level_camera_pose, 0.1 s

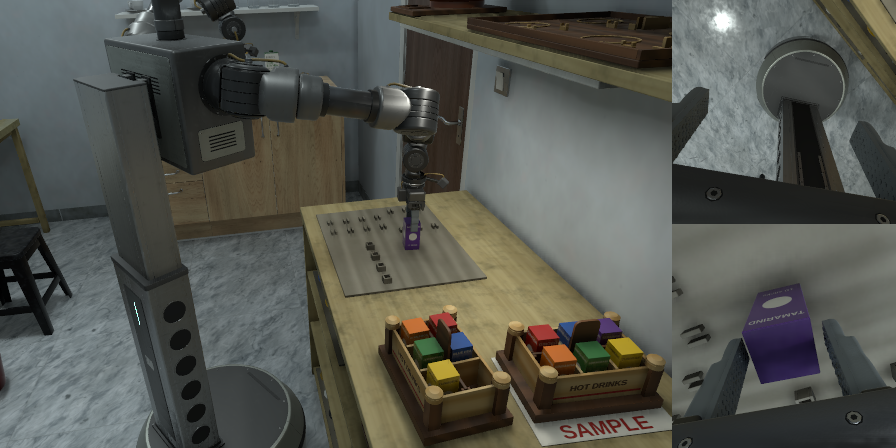R 211 680 1326, 0 100 0, 6 0 -100, 58. L -310 354 1563, 0 100 0, 69 0 -72, 110. Base. Camera 770, -1 46 89, 100 2 0
R553670582500600500506500400058 L423588641500600500569500428110 B500500500

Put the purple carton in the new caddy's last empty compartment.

R553670582500600500506500400018
